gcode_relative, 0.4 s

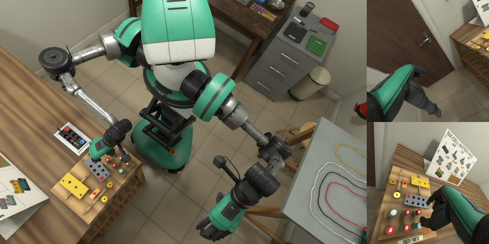R 454 -22 973, 0 0 -100, 88 -47 0, 23, tips 15 20 124, 15 71 125, 6 43 75, -10 40 67, -21 39 59. L 385 411 1174, 0 0 -100, -100 0 0, 96, tips 15 12 123, 21 -106 124, 4 -106 125, -13 -107 122, -28 -104 102. Base. Camera 469 256 1798, -39 -13 -91, -59 80 14

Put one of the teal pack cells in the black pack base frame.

T1 G91 G1 X0.1 Y-0.1 Z-12.0 A0.0 B0.0 C-1.5 S18.3
T1 M100 (thumb) 0.0 1.1 0.0
T1 M100 (index) 0.1 -1.6 0.0
T1 M100 (middle) 0.0 0.9 -0.1
T1 M100 (ring) 0.1 0.1 -1.0
